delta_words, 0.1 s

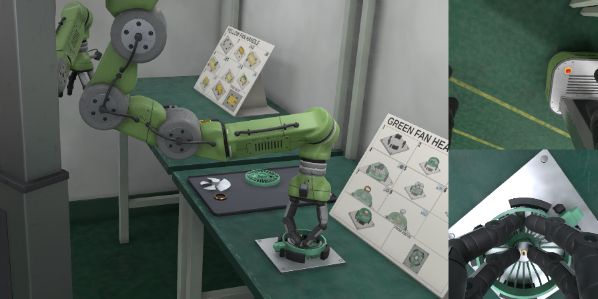R 210 699 1319, -7 97 -23, -96 0 30, 3, tips 19 -10 147, 18 10 146, -18 11 148, -18 -11 148. L -430 590 1997, 0 100 0, 76 0 -65, 126, tips 18 74 147, 18 -74 147, -18 -74 147, -18 74 147. Base. Camera 745, 2 35 94, 100 -5 0

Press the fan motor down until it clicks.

R left 1 up 14 near 2 tipaway 2 close 1t500500500i500500500m500502500r500499500 L up 1 tipaway 0 B500500500
